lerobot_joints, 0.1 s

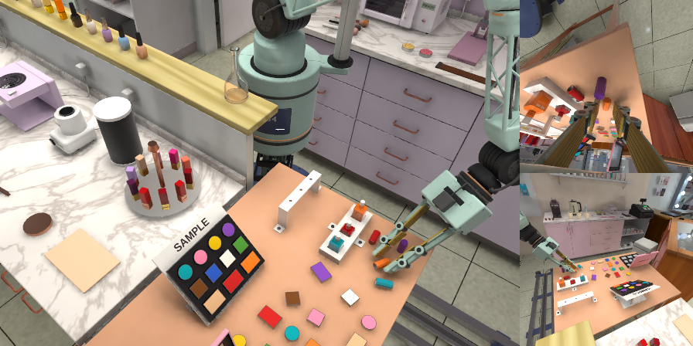R joints -46 52 105 -58 54 -27, 682 350 31, 37 -60 -71, 85 53 0, 35. Torso joints 149. Base. Camera 1231 106 854, -68 -9 -72, -15 99 1
{"j1.pos": -46.4, "j2.pos": 52.3, "j3.pos": 105.4, "j4.pos": -57.7, "j5.pos": 53.8, "j6.pos": -27.2, "grip.pos": 20, "t1.pos": 148.9, "forward.pos": 0.0, "left.pos": 0.0, "turn_left.pos": 0.0}

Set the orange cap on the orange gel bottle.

{"j1.pos": -46.4, "j2.pos": 52.3, "j3.pos": 105.3, "j4.pos": -57.7, "j5.pos": 53.8, "j6.pos": -27.2, "grip.pos": 8, "t1.pos": 148.9, "forward.pos": 0.0, "left.pos": 0.0, "turn_left.pos": 0.0}
